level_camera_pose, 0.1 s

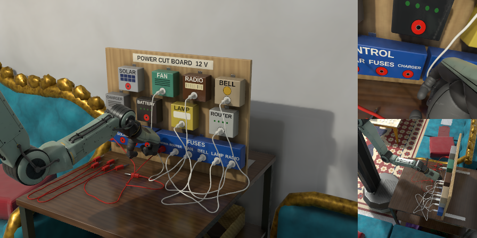R -150 620 1489, -21 93 31, 79 -3 62, 12, tips 22 35 128, 23 78 130, 8 52 90, -13 48 79. Base. Camera 694, 0 31 95, 100 1 0
R463655622479593531579497562012t500500500i500500500m500500500r500500500 B500500500

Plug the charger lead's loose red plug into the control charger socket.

R462660626479593531578497562012i500501500
